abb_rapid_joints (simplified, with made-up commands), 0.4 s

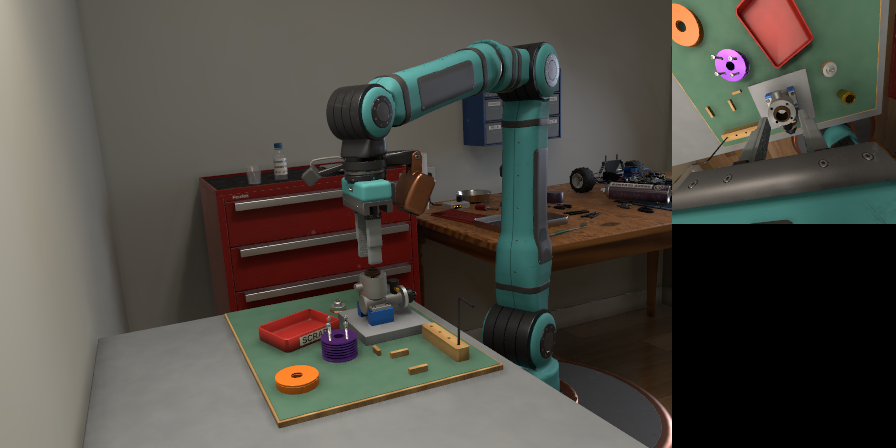R joints -28 -9 109 0 80 -150, 501 234 137, 0 -1 -100, -3 -100 1, 40. Camera 803 1072 372, -28 -94 -20, -95 30 -8
MoveAbsJ [-28.1,-9.2,109.4,-0.4,79.8,-150.3], v10, fine, tool0;
g_MoveTo 40.1;

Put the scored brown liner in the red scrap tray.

MoveAbsJ [-28.4,-9.2,109.4,-0.1,79.7,-150.0], v20, fine, tool0;
